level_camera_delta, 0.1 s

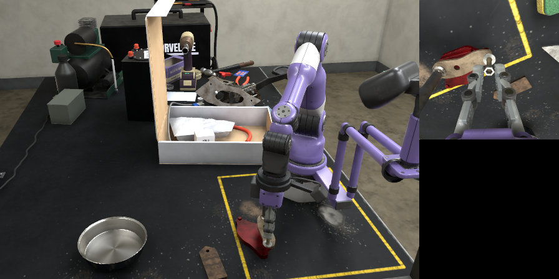R 125 570 653, 0 100 0, -28 0 -96, 15. Camera 658, 0 48 88, 100 0 0

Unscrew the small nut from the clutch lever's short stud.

R500500500500460500495
